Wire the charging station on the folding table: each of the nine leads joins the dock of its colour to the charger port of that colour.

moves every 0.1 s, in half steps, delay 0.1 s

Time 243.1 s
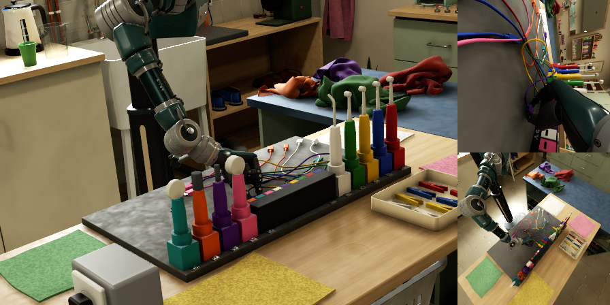C519 R499663641544580458572496569005t514532624i516559625m506546562r490543555l478542550e431556677

R500498502
hold
hold
Rt502507498i501493498
Rt500502500i500498500
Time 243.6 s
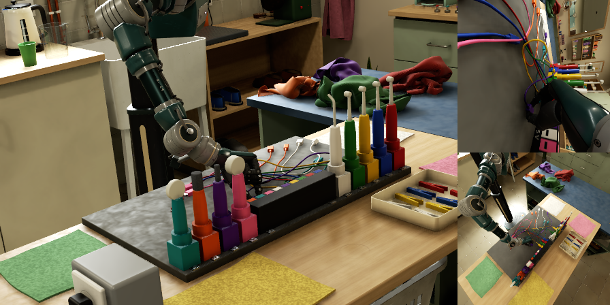C519 R499663641544580458572496569005t514532624i516559625m506546562r490543555l478542550e431556677

Rt500499500i500501500
Rt500499500i500501500
Rt500498500i500502500
Rt500497500i500502500
Rt500496500i499504500m500500502r500499502l500499501
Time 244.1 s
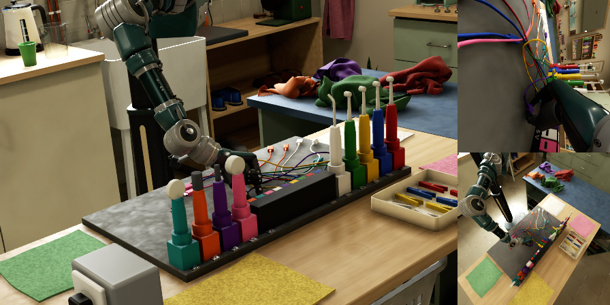C519 R499663641544580458572496569009t514530625i516562626m506546562r490543555l478542550e431556677

Rt501497500m500500504r500499504l501498505
Ri499503500m500499505r500498507l500498503
Rm500498507l501498505
Rm500499504l500500503
Rr500500502l500500503
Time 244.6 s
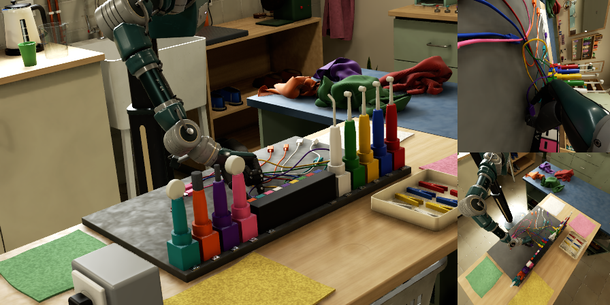C519 R499663641544580458572496569013t514527625i515567626m506544569r490541562l478540555e431556677

Rm500500502r500500502l500500502
Rr500500502
Rm500500502r500500502l501500501
Rm500500502r500500502l501500501
R500494502m500500502
R500480502m500500502
R500464502m500500502l500499501
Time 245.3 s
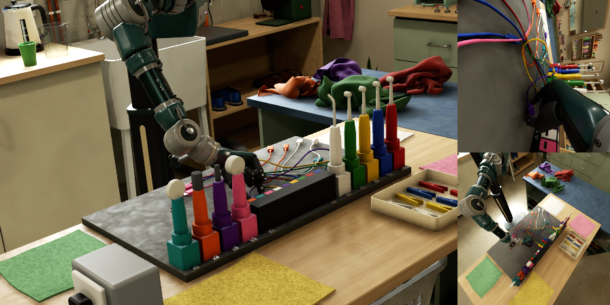C519 R499662641544580458572496569013t514527625i515567626m506543573r490540566l479540559e431556677

R498454502
R498454502
R498470502
hold
hold
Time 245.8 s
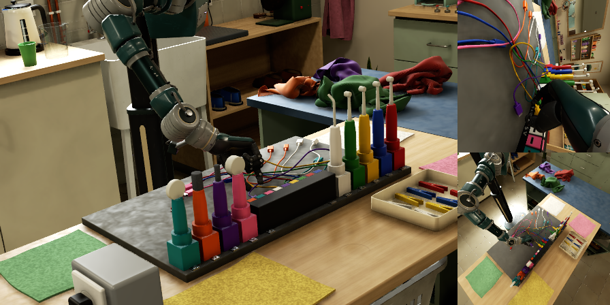C519 R499653641544580458572496569013t514527625i515567626m506543574r490540566l478539560e424552679

hold
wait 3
R502500504
hold
hold
hold
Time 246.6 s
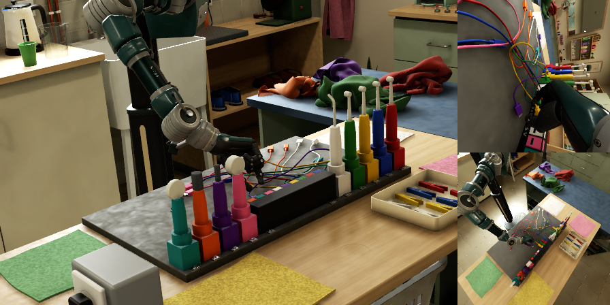C519 R499654641544580459572496569013t514527625i515567626m506543574r490540566l478539560e424552679

R489486514
R479472527
R468460537
R466458541
R468464537
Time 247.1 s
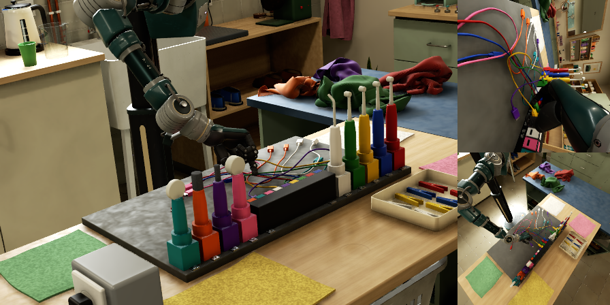C519 R495648646544580458572496569013t514527625i515567626m506543574r490540566l478539560e418548681

R477472527
R489484516
hold
hold
hold
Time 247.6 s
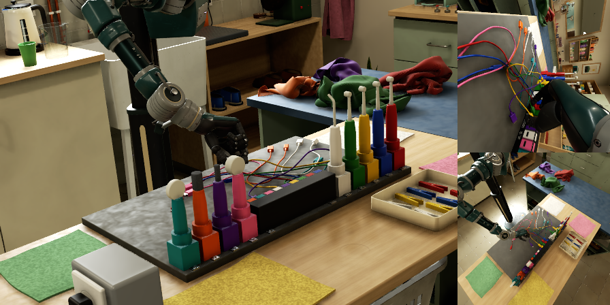C519 R491644651544580458572496569013t514527625i515567626m506543574r490540566l478539560e412543685

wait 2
R502498502498498500500
R504496498496498502500
R508496496492496502500
R512494495488494501500e512496495
R514494493484492501500e516494493
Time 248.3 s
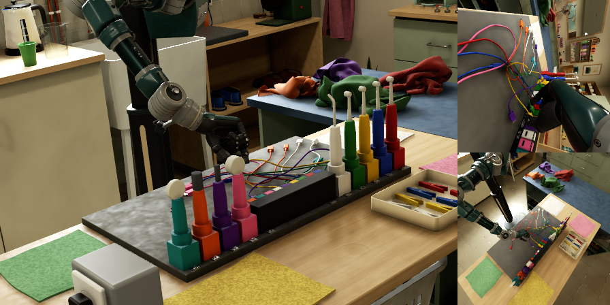C519 R492643650544579457571498570013t514527625i515567626m506543574r490540566l478539560e412543685

R518492491482492503500e518490493
R522492491478490503500e520494491
R524490491476488505500e522492491
R528490491472486505500e524488491
R532490491470484507500e528492489
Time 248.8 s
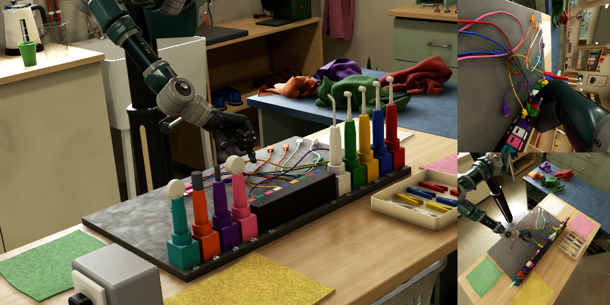C519 R496641647546572448565512575013t514527625i515567626m506543574r490540566l478539560e416540683

R536490494468482507500e533494487
R540490496466480506500e528494489
R542492498466478506500e535496488
R544494502464476508500e537498488
R546498506464476510500e537500488
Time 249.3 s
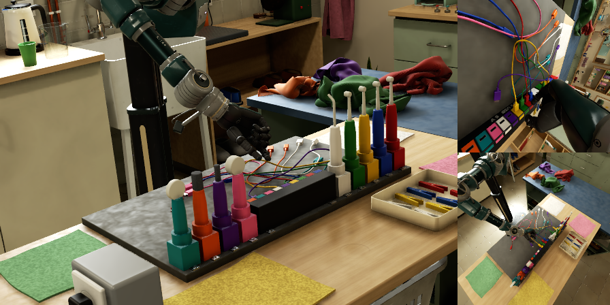C519 R506639644552559438551537577013t514527625i515567626m506543574r490540566l478539560e423538681

R546498510462474510500e539502488
R547500516461472512500
R545504522461470512500
R545506526461470514500
R541510528463470514500e534514490
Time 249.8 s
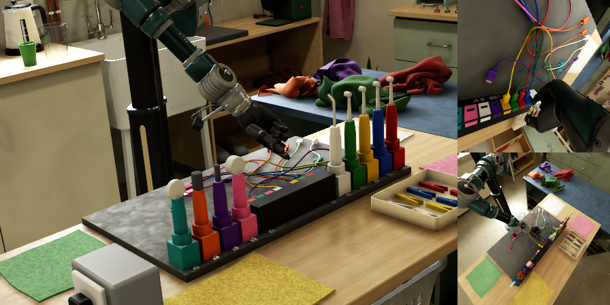C519 R518638647562543434528566570013t514527625i515567626m506543574r490540566l478539560e432538678

R537514534463468516500
R534514538463468516500
R528516541463466518500
R522518541465468520500
R516520543467468523500
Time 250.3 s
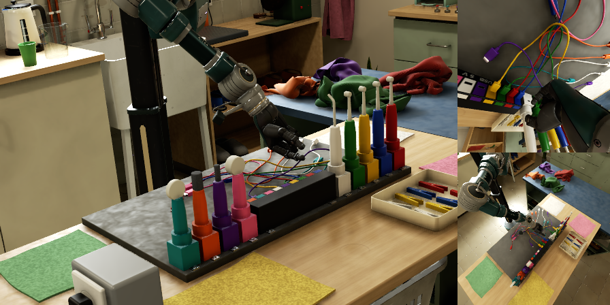C519 R529641655574533441500587548013t514527625i515567626m506543574r490540566l478539560e441542676

R510520542469468523500e518530495
R504520542471466525500e516530497
R498520542473468525500e510530496
R496518544479474525500e502540496
R492518544487484521500e488546497
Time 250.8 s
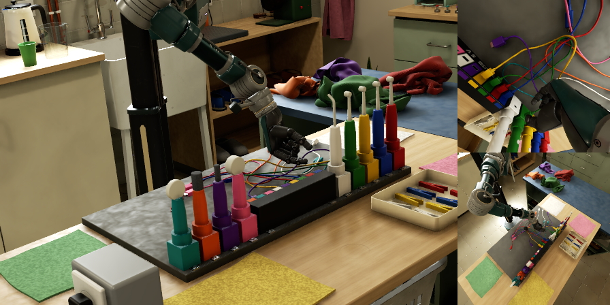C519 R532647666582535454471593520013t514527625i515567626m506543574r490540566l478539560e445550674

R490516542501498514500e476558503
R492508536514516503500e474550503
R491498530528534493500e443572514
R485496523541548488500e425590525
R475486513551562482500e410594536
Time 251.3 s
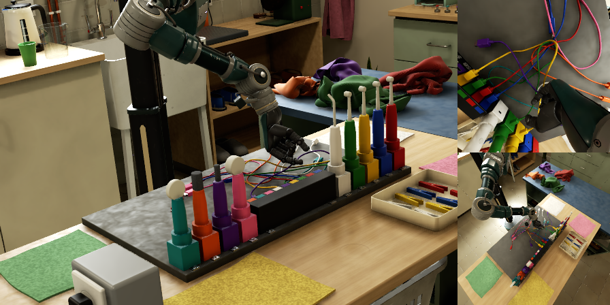C519 R530651675577544454463590524013t514527625i515567626m506543574r490540566l478539560e439563675

R474476503553568478500e414582542
R472476499551564478500e426572547
R468476493549562480500e428568553
R458476488547560480500
R453474486545556482500
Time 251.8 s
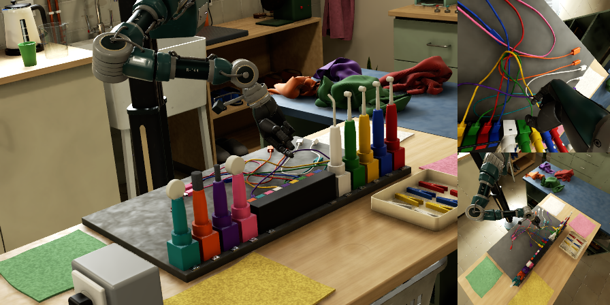C519 R522647675556558440504570571013t514527625i515567626m506543574r490540566l478539560e419584686

R445474484543554482500
R443472483539550484500e443544564
R439474483535548484500
R441474483533544485500
R439476485531540487500
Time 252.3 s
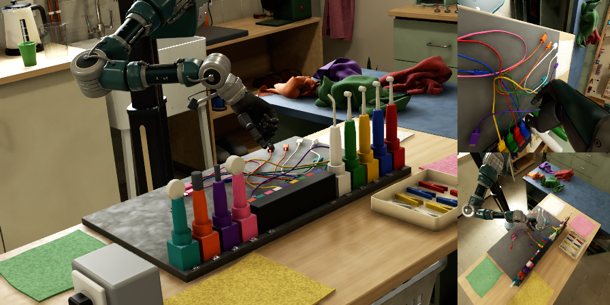C519 R508641671539572443548537579013t514527625i515567626m506543574r490540566l478539560e403595702

R441478485527536487500
R442478489523532487500
R446480492521530489500
R450480494518526491500e478516547
R454484494514522493500
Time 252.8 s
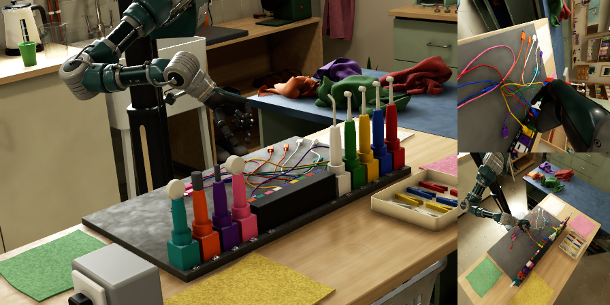C519 R493636668531581450574513566013t514527625i515567626m506543574r490540566l478539560e393599716

R462486496512518493500
R468488499510516494500
R476490499508512496500
R484492499504508498500
R492496502502504498500
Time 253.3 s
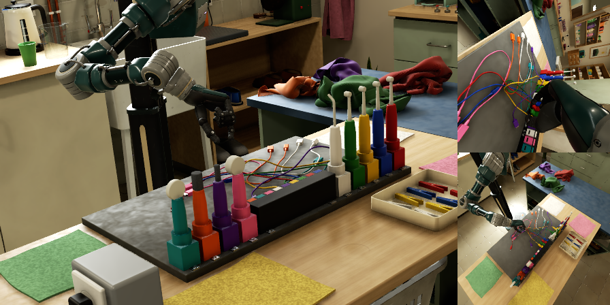C519 R483633667528584455584501555013t514527625i515567626m506543574r490540566l478539560e389601725

hold
hold
R502500500
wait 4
R504500502
hold
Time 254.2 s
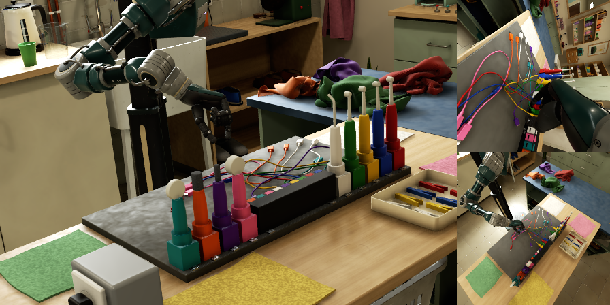C519 R482632667528585455585500553013t514527625i515567626m506543574r490540566l478539560e389601726

hold
hold
R513510487500502500500e522522491
R525522469498502500500e543540482
R540536450498504500500e553540468
R547542438496504498500
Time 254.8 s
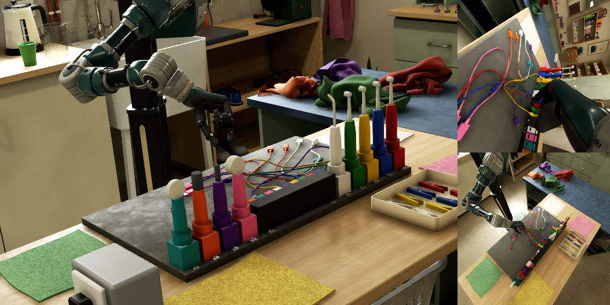C519 R484634664528584455585500553013t514527625i515567626m506543574r490540566l478539560e392605724

R553548430496504498500
R553548430496504498500
R549550436496504498500
R540548448496504498500
R527544467
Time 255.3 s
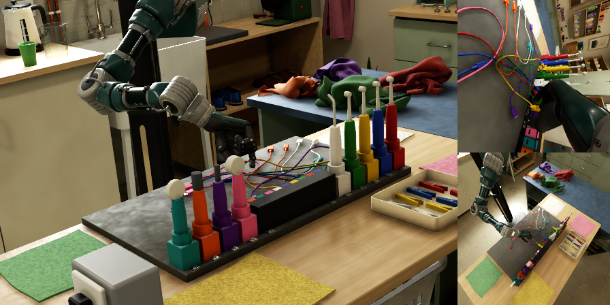C519 R496646647528583452587500550013t514527625i515567626m506543574r490540566l478539560e406610713

R515538485
R504524498
hold
hold
hold
